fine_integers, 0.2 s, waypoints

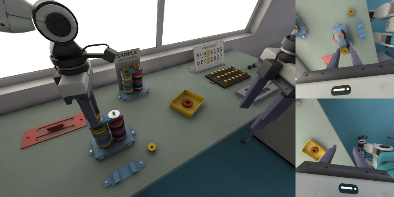R 377 -320 1052, 0 0 -100, -98 21 0, 69. L 427 137 1022, 0 0 -100, -98 -18 0, 39. Base. Head -4 41. Camera 154 -7 1329, 75 -6 -66, -8 -100 0
37674,-32043,105200,19702,-24464,13,6945,42734,13744,102216,-24088,20083,8,3895,0,0,0,-764,7219

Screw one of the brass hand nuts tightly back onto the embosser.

37684,-32033,105206,19703,-24467,12,6945,42727,13643,102216,-26722,16419,20,1995,18,1,1,-760,7217
